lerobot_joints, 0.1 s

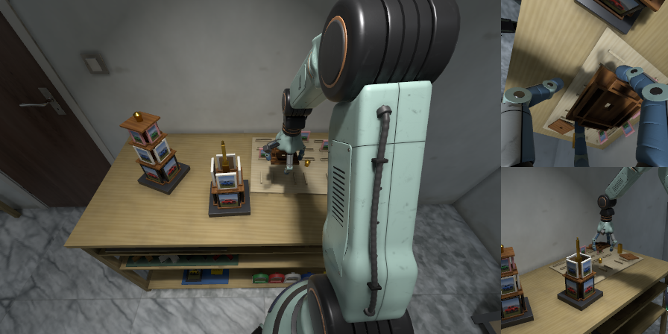R joints 30 21 110 3 42 0, 406 -238 213, 5 -3 -100, 84 -54 6, 94, tips 0 -42 147, 57 23 147, -57 22 147. Torso joints 312. Base. Head -34 47. Camera 35 165 764, 56 -38 -74, -56 -83 0
{"j1.pos": 30.2, "j2.pos": 21.1, "j3.pos": 109.8, "j4.pos": 3.5, "j5.pos": 41.7, "j6.pos": 0.5, "grip.pos": 66, "thumb_x.pos": 0.0, "thumb_y.pos": -42.3, "thumb_z.pos": 146.8, "index_x.pos": 57.2, "index_y.pos": 22.7, "index_z.pos": 147.1, "middle_x.pos": -56.8, "middle_y.pos": 22.0, "middle_z.pos": 147.3, "t1.pos": 312.2, "forward.pos": 0.0, "left.pos": 0.0, "turn_left.pos": 0.0, "pan.pos": -34.0, "tilt.pos": 47.3}

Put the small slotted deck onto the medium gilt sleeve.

{"j1.pos": 26.2, "j2.pos": 15.4, "j3.pos": 110.6, "j4.pos": 2.6, "j5.pos": 43.8, "j6.pos": 3.8, "grip.pos": 56, "thumb_x.pos": 0.0, "thumb_y.pos": -41.5, "thumb_z.pos": 146.8, "index_x.pos": 30.0, "index_y.pos": 17.0, "index_z.pos": 146.8, "middle_x.pos": -29.8, "middle_y.pos": 16.8, "middle_z.pos": 146.7, "t1.pos": 312.2, "forward.pos": -0.1, "left.pos": -0.1, "turn_left.pos": 0.0, "pan.pos": -33.9, "tilt.pos": 47.3}
